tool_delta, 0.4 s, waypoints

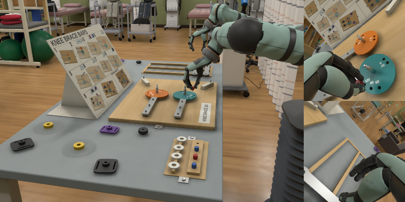R 227 312 1470, 0 100 0, -97 0 22, 34, tips 12 16 104, 18 62 105, 3 63 105. L 150 359 1042, 0 100 0, 99 0 13, 4, tips 12 -31 104, 20 -46 105, 5 -49 105. Base. Camera 432, 0 37 93, 100 1 0

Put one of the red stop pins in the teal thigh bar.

R500500500500500500499t500500500i500500500m500500500 L500500526500500501496t501494498i500504499m501503499 B499500500
